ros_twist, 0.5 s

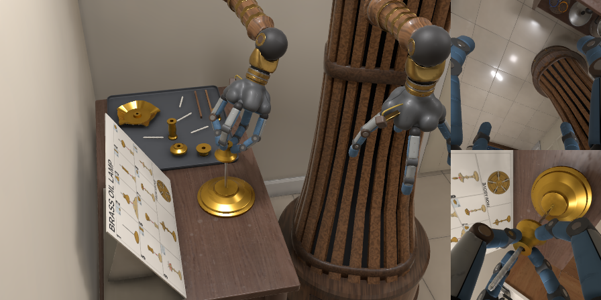R 429 -432 190, 46 -33 -83, 33 93 -18, 23, tips 0 -22 177, 32 1 173, -3 21 176, -33 0 175. L 532 -12 290, 0 0 -100, 0 -100 0, 195, tips 0 110 179, 110 0 179, 0 -110 179, -110 0 179. Base. Camera 1589 -261 1134, -76 -12 -63, -15 99 0

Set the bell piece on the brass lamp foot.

right_twist: {linear: {x: 0.000, y: 0.000, z: -0.144}, angular: {x: -0.01, y: -0.02, z: 0.00}}
right_gripper: {position: 0.008}
right_thumb: {thumb_x: 0.000, thumb_y: 0.000, thumb_z: 0.000}
right_index: {index_x: 0.019, index_y: -0.006, index_z: 0.001}
right_middle: {middle_x: 0.002, middle_y: 0.002, middle_z: 0.001}
right_ring: {ring_x: -0.019, ring_y: 0.000, ring_z: 0.001}
left_twist: {linear: {x: 0.001, y: -0.001, z: -0.001}, angular: {x: 0.00, y: 0.00, z: 0.00}}
left_gripper: {position: 0.195}
left_thumb: {thumb_x: 0.000, thumb_y: 0.000, thumb_z: 0.000}
left_index: {index_x: 0.000, index_y: 0.000, index_z: 0.000}
left_middle: {middle_x: 0.000, middle_y: 0.000, middle_z: 0.000}
left_ring: {ring_x: 0.000, ring_y: 0.000, ring_z: 0.000}
cmd_vel: {linear: {x: 0.000, y: 0.000}, angular: {z: 0.000}}
